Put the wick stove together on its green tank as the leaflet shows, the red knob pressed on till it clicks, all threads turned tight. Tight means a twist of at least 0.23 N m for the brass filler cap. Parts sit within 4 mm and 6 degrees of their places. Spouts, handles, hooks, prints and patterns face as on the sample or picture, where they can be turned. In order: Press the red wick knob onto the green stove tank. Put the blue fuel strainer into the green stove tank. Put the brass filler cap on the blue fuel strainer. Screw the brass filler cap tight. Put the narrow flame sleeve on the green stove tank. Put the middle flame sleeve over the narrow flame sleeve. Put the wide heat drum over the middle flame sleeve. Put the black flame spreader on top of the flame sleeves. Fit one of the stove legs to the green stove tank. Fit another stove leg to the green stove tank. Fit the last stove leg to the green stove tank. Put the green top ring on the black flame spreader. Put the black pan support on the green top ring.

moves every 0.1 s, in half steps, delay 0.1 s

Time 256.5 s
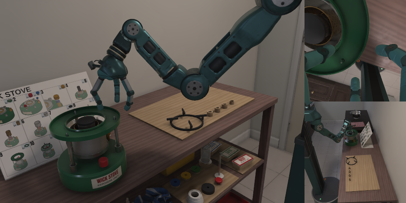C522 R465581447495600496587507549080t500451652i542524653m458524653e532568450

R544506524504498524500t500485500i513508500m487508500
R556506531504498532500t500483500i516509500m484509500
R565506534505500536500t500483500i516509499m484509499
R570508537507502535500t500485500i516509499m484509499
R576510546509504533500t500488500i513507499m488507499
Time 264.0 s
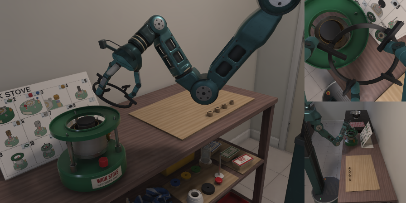C522 R462569451450587503539520590115t500424652i553530653m448530653e539573454

R453496457504482470500t500519503i498490500m502489500
R456498460504482470500i499490500m502490500
R457500462504482470500i499490500m502490500
R457504464504482470500i499491500m502490500
R459506463502484470500i499490500m502490500
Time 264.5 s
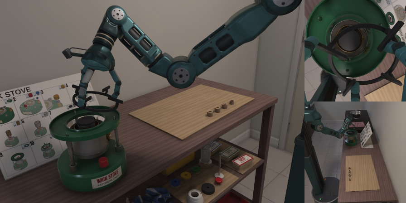C522 R450569438476597501526506596115t500424652i553530653m448530653e519555449

R462512465501484473500i498490500m502489500
R467516469500486477500i498489500m502489500
R478522481500490484500i498489500m502489500
R489518490500496492500i498489500m502489500
Ri498490500m502489500
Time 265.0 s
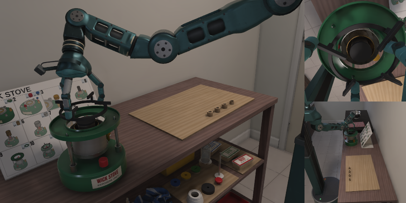C522 R441573430500600500514500599115t500424652i553530653m448530653e507534445

R502500499i498490500m502489500
Ri498490500m502489500
Ri498490500m502489500
Ri498490500m502489500
R500500500502500499500i498490500m502489500
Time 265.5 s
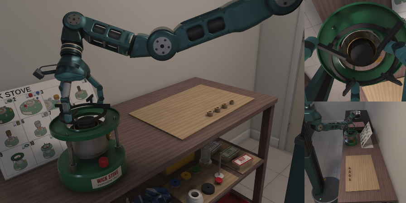C522 R441575430501600500513500599115t500424652i553530653m448530653e507533445

R504512501i498490500m502489500
R506524500504500501500i498490500m502489500
R504528501i498490500m502490500
R502522499i498490500m502490500
R502516499i498490500m502490500
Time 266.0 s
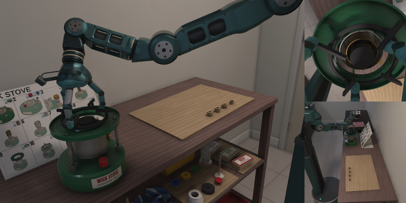C522 R441580430500600502513498599115t500424652i553530653m448530653e508536444

R502514499i498490500m502489500
Ri498490500m502489500
Ri498490500m502489500
Ri498490500m502490500
Ri498490500m502490500
R500500500t500515502i498495500m503494500
Rt500505501i500497500m501497500
Rt500499500i501500500m499500500
Rt500499500i501501500m499501500
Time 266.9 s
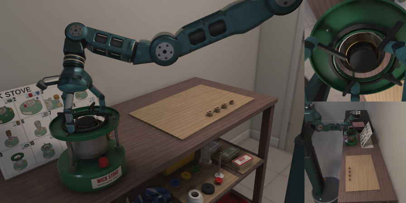C522 R441582430500600502513498599116t500423651i553531653m448530653e508537444

Rt500499500i502501500m498501500
Rt500499500i503502500m497502500
Rt500497500i507504500m493504500
Rt500494500i515508499m485509499
Rt500495501i516509499m483510499
Ri513507499
Rt500500501i506504500
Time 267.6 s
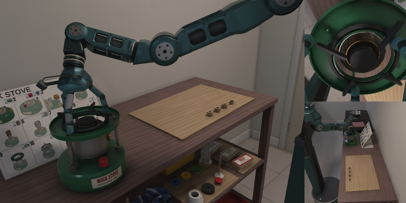C522 R441582430500600502513498599143t500415651i567539653m433539653e508537444

hold
Rm500500501
Rt500501500
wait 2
R500498500
hold
R500494500
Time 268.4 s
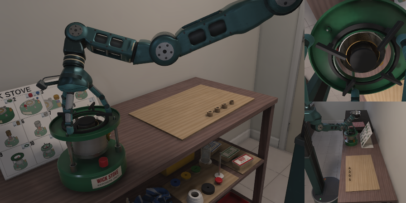C522 R441582430500600502513498599148t500416652i573542652m427542653e508537444

R502480499
R502460499
R504444501499500502500
R511434501499500504500
R526436503497500511500
